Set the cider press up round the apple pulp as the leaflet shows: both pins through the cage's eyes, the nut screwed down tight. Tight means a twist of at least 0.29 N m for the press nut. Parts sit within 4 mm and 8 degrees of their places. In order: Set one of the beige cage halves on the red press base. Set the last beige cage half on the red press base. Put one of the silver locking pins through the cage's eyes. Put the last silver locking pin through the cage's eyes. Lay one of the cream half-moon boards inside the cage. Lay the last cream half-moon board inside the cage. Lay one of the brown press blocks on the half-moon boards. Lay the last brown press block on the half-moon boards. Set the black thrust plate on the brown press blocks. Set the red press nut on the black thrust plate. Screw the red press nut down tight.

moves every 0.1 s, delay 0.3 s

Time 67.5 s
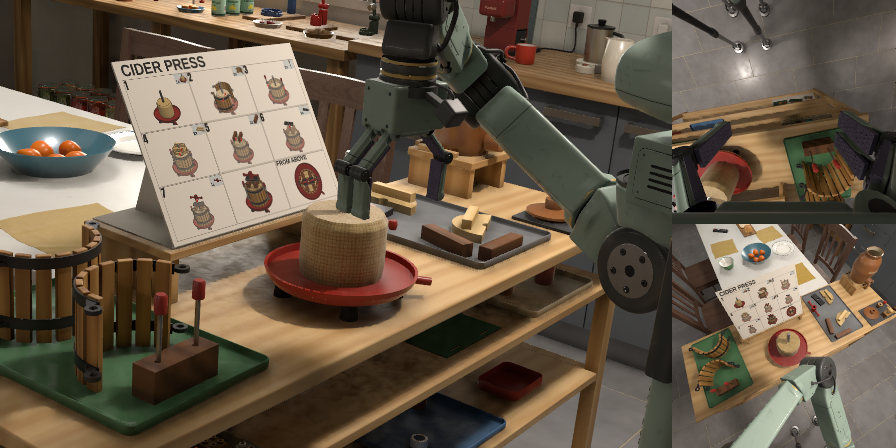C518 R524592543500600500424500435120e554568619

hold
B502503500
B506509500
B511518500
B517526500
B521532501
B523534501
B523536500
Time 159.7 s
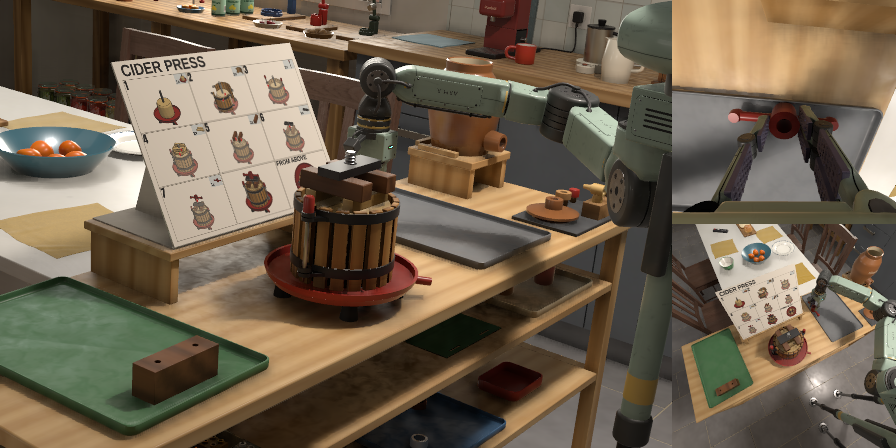C518 R528652743500600500418500557037e617599732

R500451499500499500500
R500442497500497500500
R500438494500496500500
R500444490500493500500
R501453486501489500500
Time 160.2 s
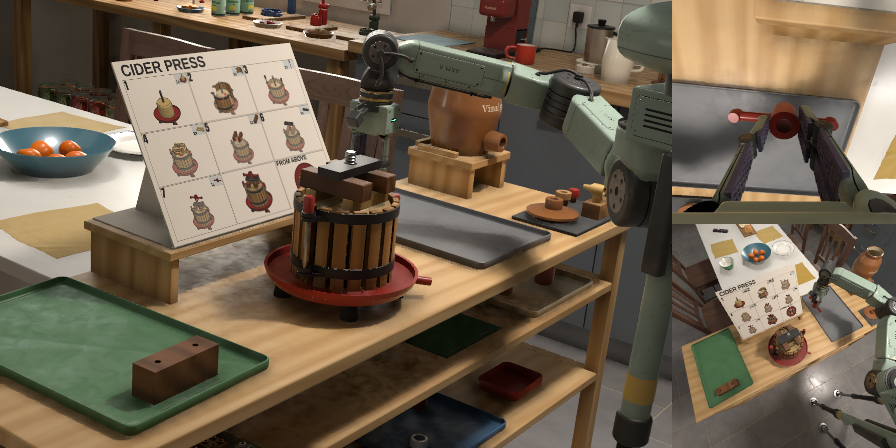C518 R528636743500600499417500556037e616593730

R501469480501484500500
R501482474500479500500
R500487467500474500500
R499485461500469500500e500487495
R498484457500465499500e497486494
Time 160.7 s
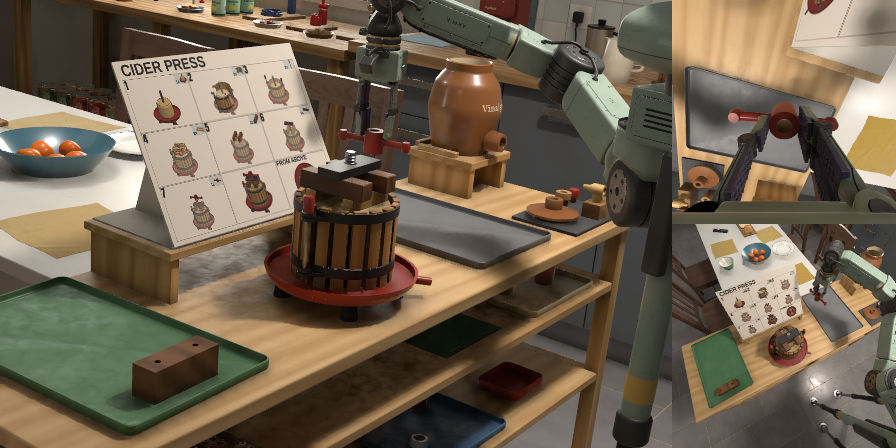C518 R529612735500600500407500537037e614580727

R498484457500465499500e493491495
R496485458499465499500e489496496
R495484457499464500500
R494484458500466500500
R493484458500465500500
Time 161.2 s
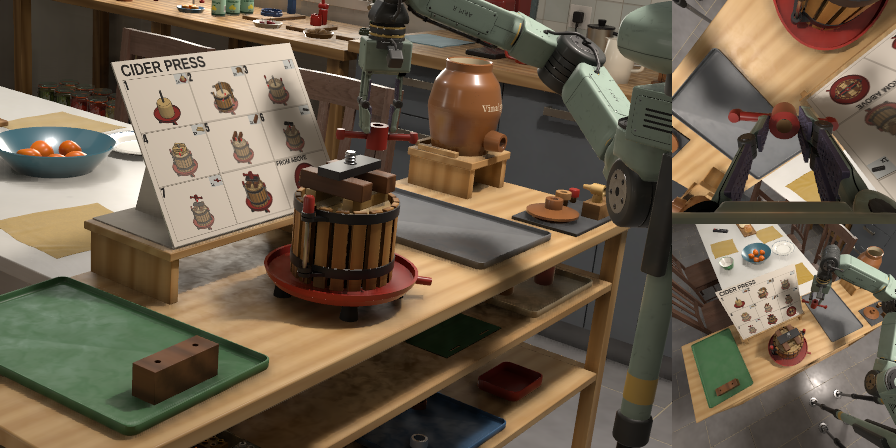C518 R529605714500600501403500476037e613575724

R491484458500465500500
R491484458500465499500e479489487
R490484457500465499500e480483484
R488483459500465500500e477488484
R487484460499465500500e472495484
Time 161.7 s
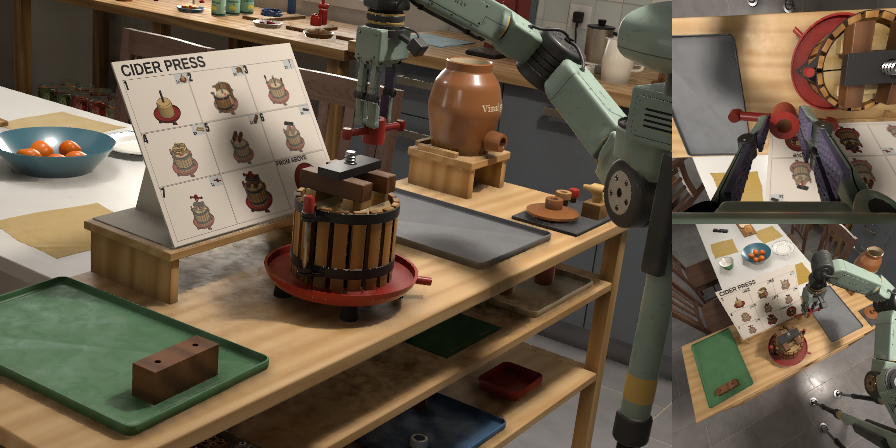C518 R525596690500600500440500420037e603573721

R487485459499465500500
R487485460500467500500
R487485464500470500500e477491479
R489488471500475501500e484489481
R492493479500482501500e490493487
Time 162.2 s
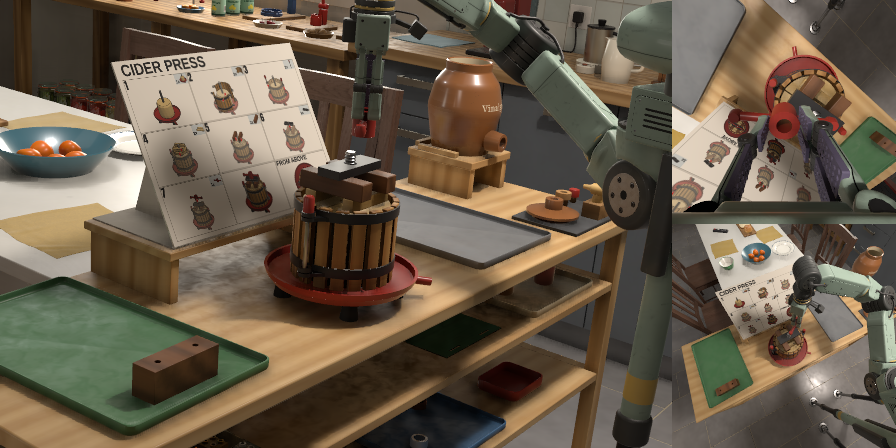C518 R519588667501600500502500400037e589568711

R495503488500489500500e494500495
R497511493500493500500e496505501
R499513497e499507504
R500511499e500506504
R500506500e501504503
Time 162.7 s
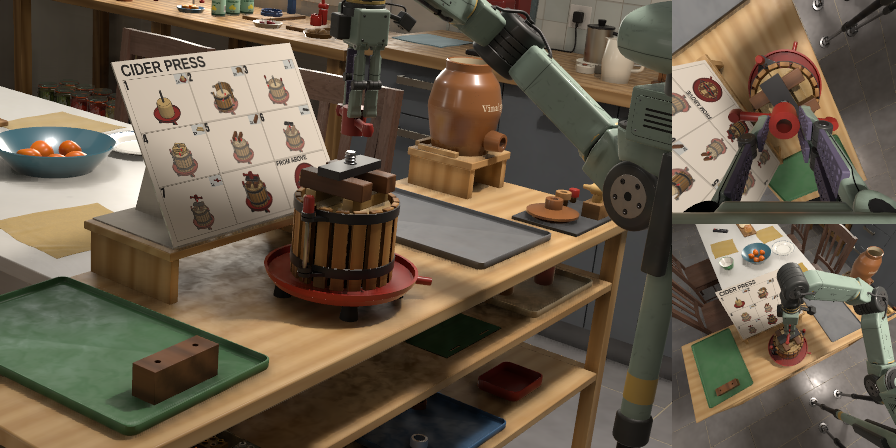C518 R515585655500600501537500407037e580565702

Re501501501
R500499501
hold
R500499500
hold
hold
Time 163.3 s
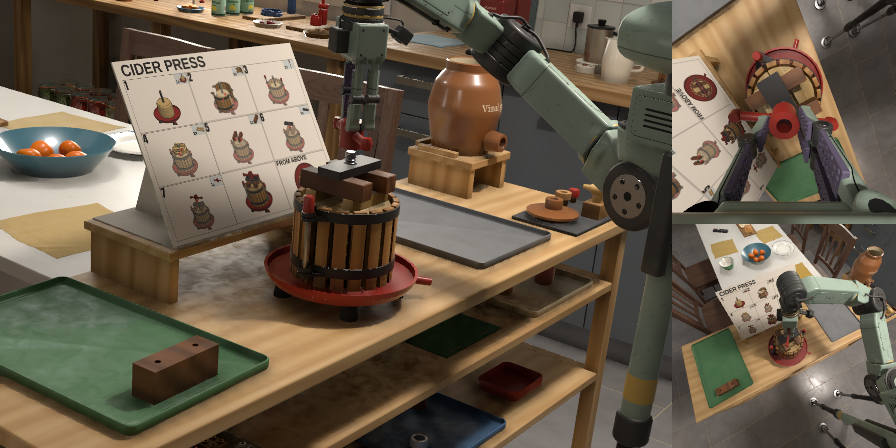C518 R515590655500600501539500408037e580567704

R501502500
R501505500
R500506501
R500504500500502500500
R500501500500513500500
R500501500500527500500
R500501500500542500500
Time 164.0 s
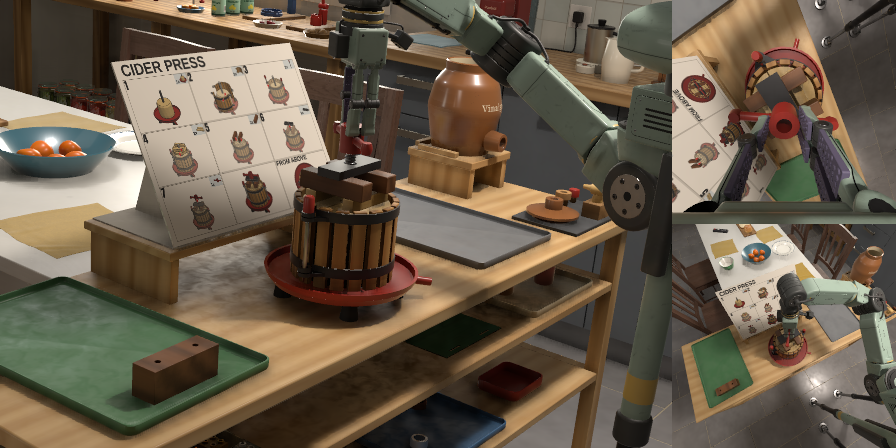C518 R515593655500600501539501408037e580569705

R500501500500553500500
R500501499500557500500e509489498
R500501500500558501500e505496500
R500501500500556501500e502500501
R500501500499558500500e500502502
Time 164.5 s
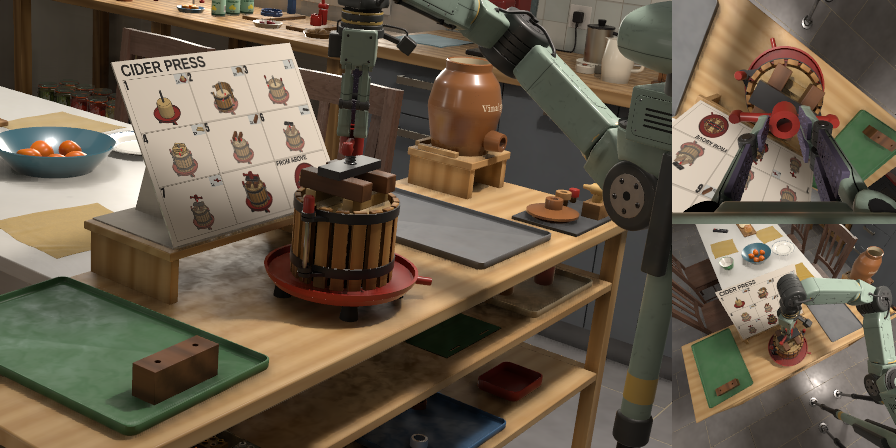C518 R515593655500600500480501402036e583563704

R500501500499557500500e502499501
R500501500500557501500e501501501
R500501500500558501500e500503502
R500501500500558501500e501501501
R500501500500557501500e501501501
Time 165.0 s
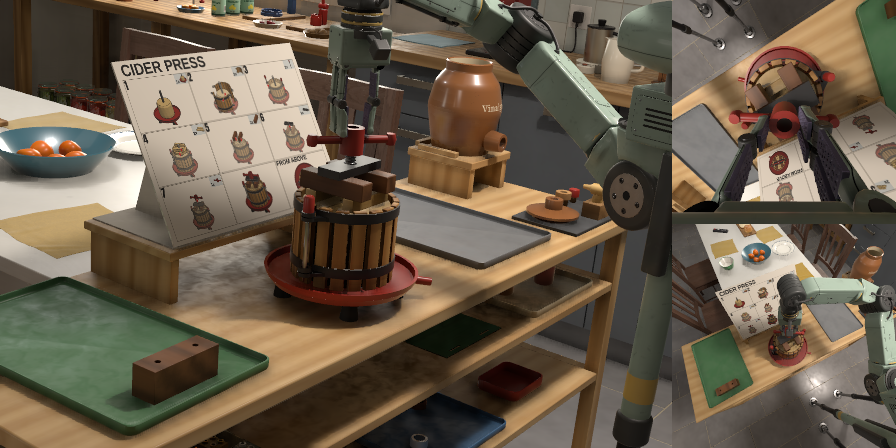C518 R515593655501600500407500462036e584562704

R500501500500557500500e502498500
R500501500500557500500e501499501
R500501500500557500500e499503502
R500501500500557500500e501501501
R500501500500558500500e500502501
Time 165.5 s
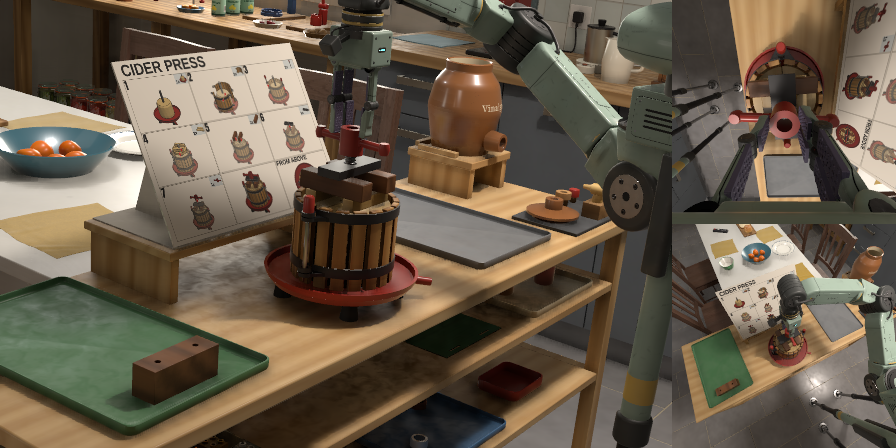C518 R515593655500600500424500565036e584562704

R501501501500558500500e502499500
R501501501500558500500e501499500
R501501501500557500500e498504502
R501501500500557500500e500501501
R501501500499557500500e501501501
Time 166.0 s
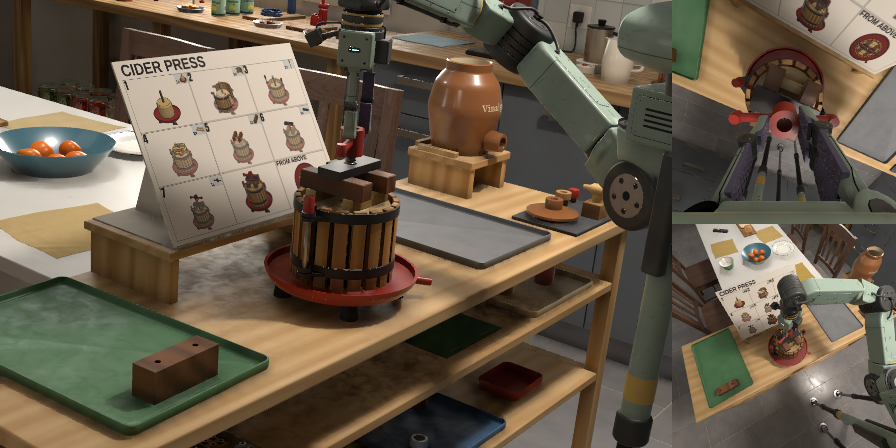C518 R515593655500600500535500594036e584562704

R501501500499558500500e499503502
R501501500500557500500e501500501
R501501500500557500500
R501501500500547500500
R501501500500534500500
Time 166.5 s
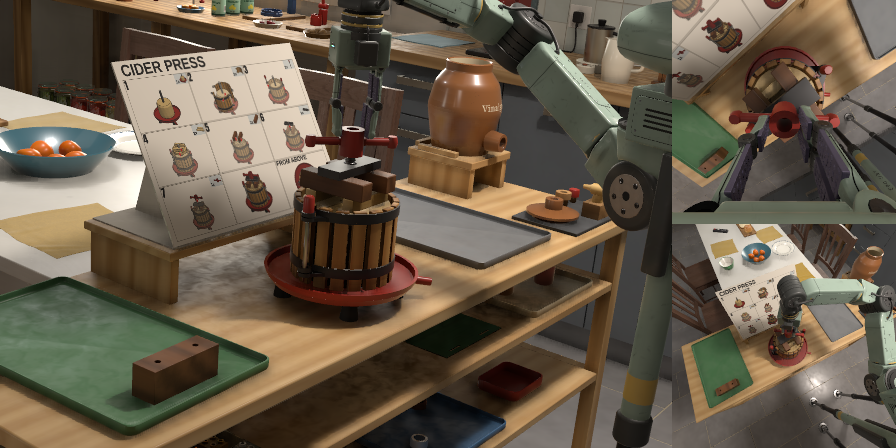C518 R514594655500600500599500513036e584563704

R501501500500519500500
hold
hold
R501501500500497500515
R501501500500492500510
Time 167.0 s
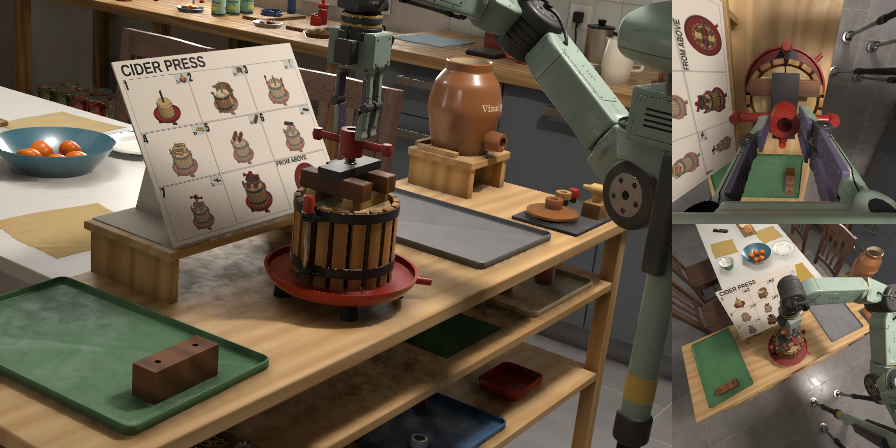C518 R514594655500600500581500442036e587557702

R501501500500482500500e495510504
R500500500500470500500
R500500500500457500500
R500499500500448500500
R500500500500443500500
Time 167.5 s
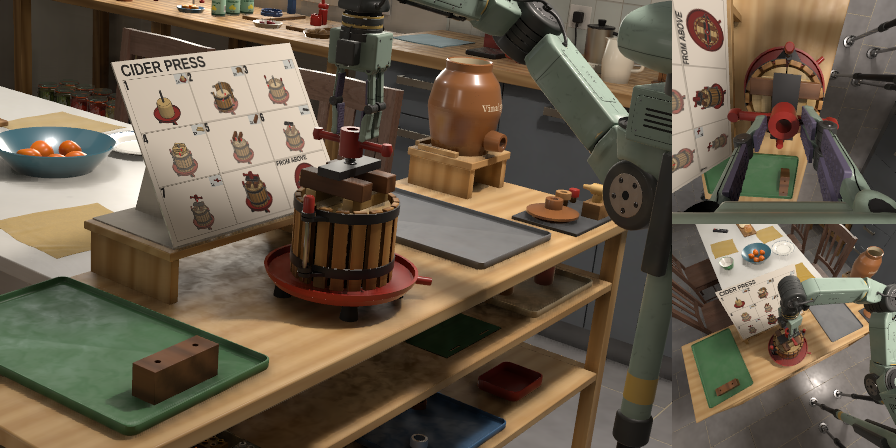C518 R515594655500600500588500452046e587559703

R500501500501441500500e485522504
R500501500501442500500
R500500499500442500500e495506500
R500500500500442499500
R500500500501443500500e500499499
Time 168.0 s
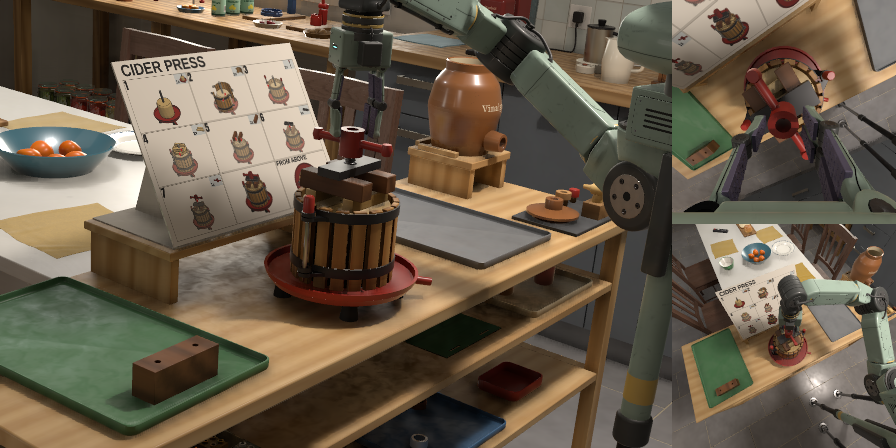C518 R515594655500600500589500546046e580569706

R499501500500441500500e502496500
R500499500500442500500e501498500
R500500500500441500500e499501500
R500501500500442500500e499502500
R500500500500441500500e501498500
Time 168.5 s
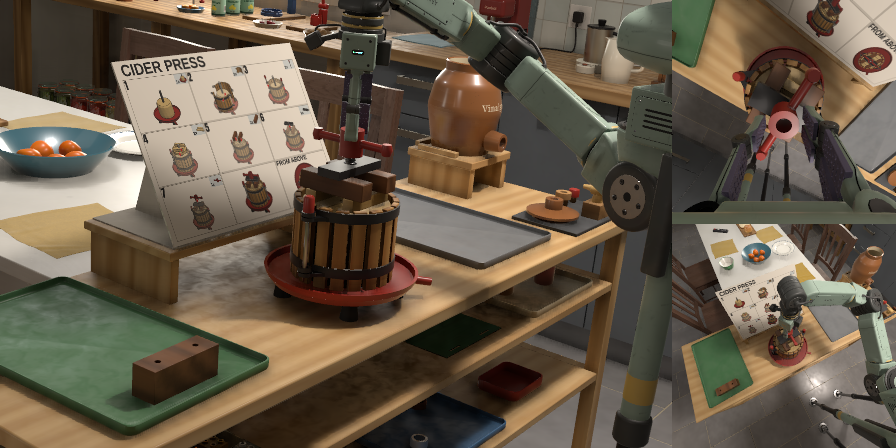C518 R515594655500600500500500600046e579571706

R501499500501442500500e500500500
R501500500501441500500e501498500
R500501500500442500500e499502500
R500500500500441500500e500500500
R500500500500441500500e500500500
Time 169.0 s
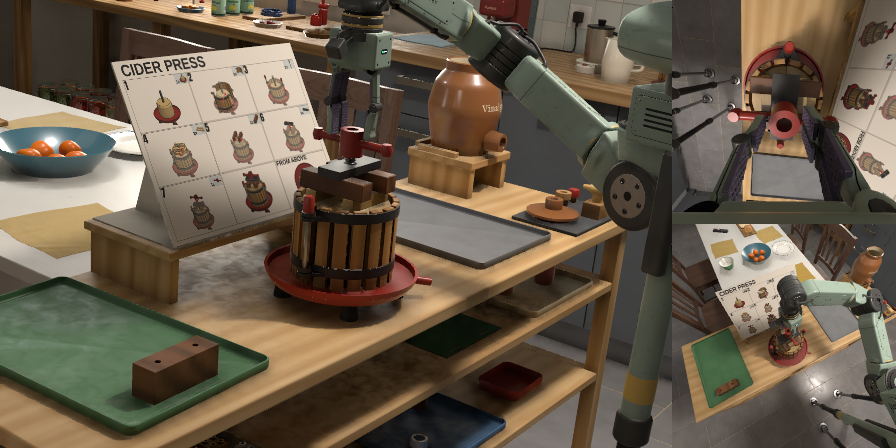C518 R515594655500600500410500543046e579571706

R500499500500442500500e500498499
R500500500500442500500e501497499
R500500500501442500500e499500499
R500500500501442500500e499501500
R500500500500441500500e498502500
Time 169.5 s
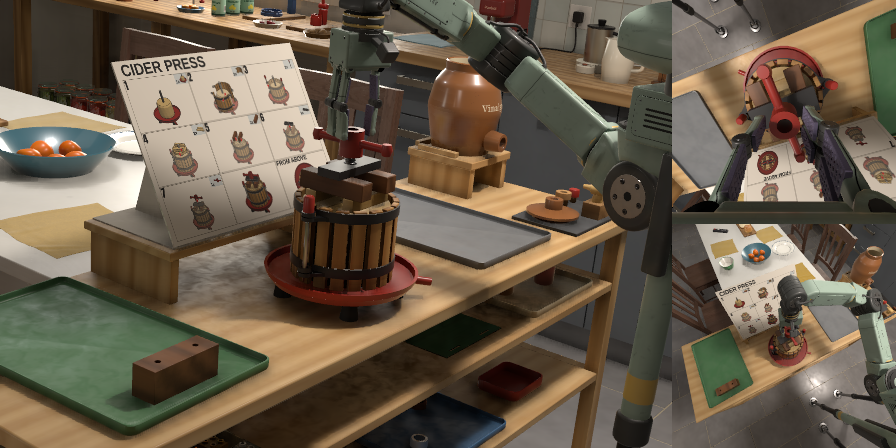C518 R515594655500600500421500439046e579571706

R500500501500443500500
R500501500500452500500e493510500
R499501500500464500481
R500500500501482500500e498500499
R500499500501498500500
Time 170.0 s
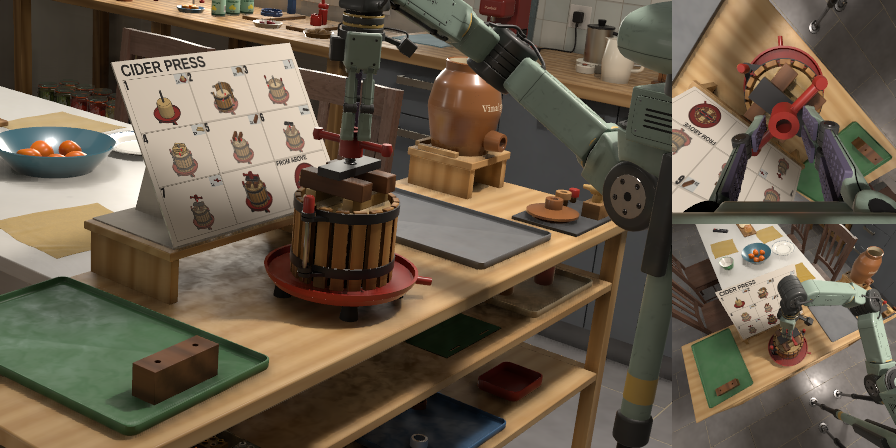C518 R515594655500600500518500402046e578573706

R500500500500513500500
R500500500500527500500
R500500500500541500500
R500500500499551500500
R500500500500555500500
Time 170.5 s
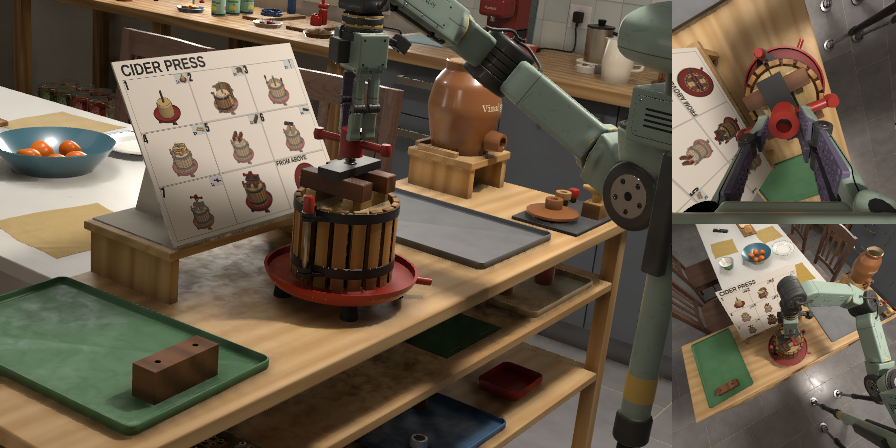C518 R515594655500600500542500409037e577573706

R500500500500556500500e514479496
R500500500500554500500
R500500500500555500500e506493499
R500500500500555501500e501501501
R500500500500554501500e501500501
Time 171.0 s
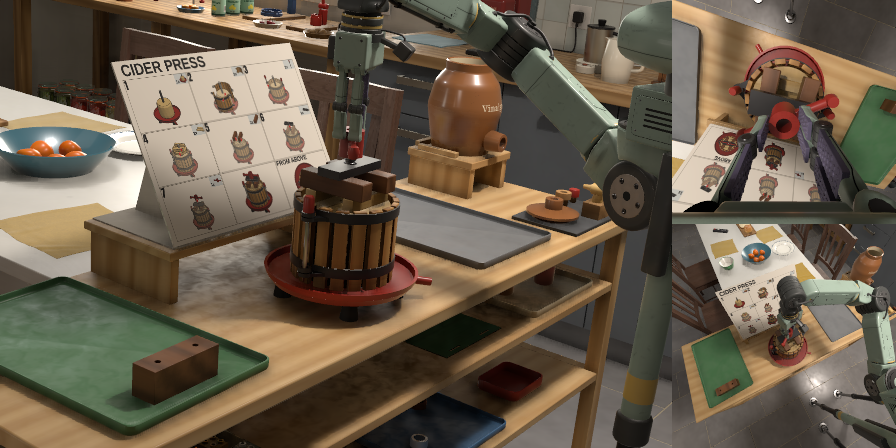C518 R515594655500600500452500412037e583565705

R500500500500556500500e500501501
R501500500500554500500e500502501
R501500500500556500500e500502501
R501500500500555500500e500502501
R501500500500555500500e501499500
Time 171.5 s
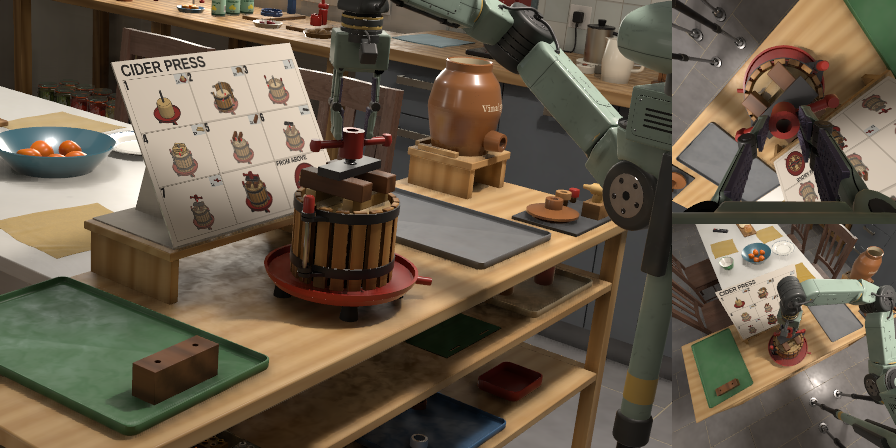C518 R515594655500600500400500497037e584563704

R501500500500555500500e500501501
R500500500500556501500e501500501
R500500500500555501500e501500501
R500500500500554500500e500501500
R500500500499554500500e500499499
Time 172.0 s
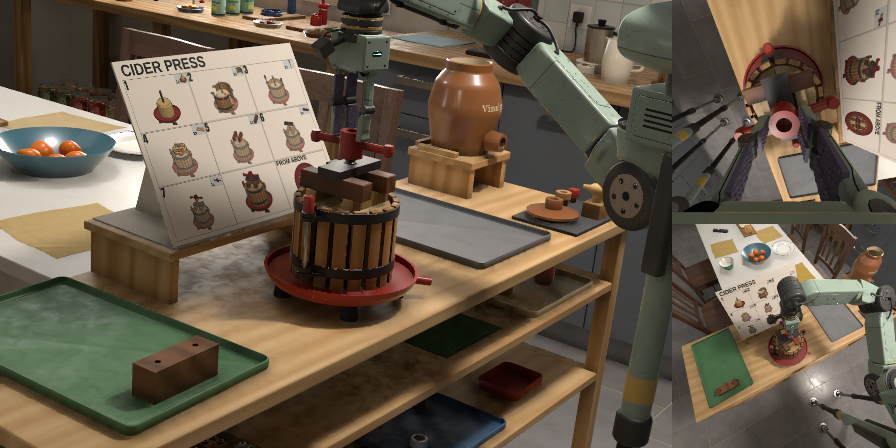C518 R515595655500600500449500586036e584563704

R500500500500556500500e500501500
R500500500500555500500e501498500
R500500500500556500500e500500500
R500500500500555500500e500500500
R500500500500556500500e500501500
